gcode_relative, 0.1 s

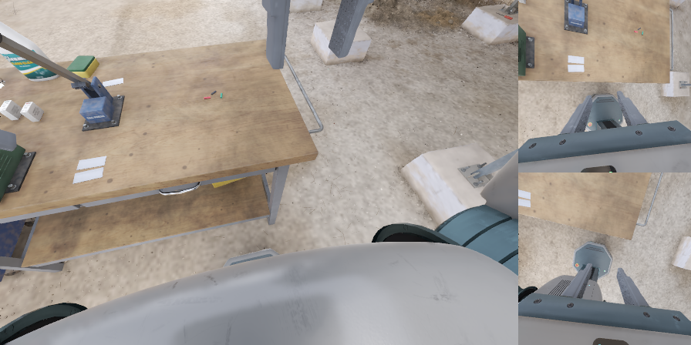R 310 -107 995, -1 0 -100, 8 -100 0, 60. L 345 311 890, 25 -31 -92, 14 -92 35, 60. Head -12 59. Camera 119 -13 1096, 50 -11 -86, -22 -98 0

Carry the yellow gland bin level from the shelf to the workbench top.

T2 G91 G1 X1.2 Y-2.8 Z0.4 A1.4 B0.0 C-0.9 S59.9
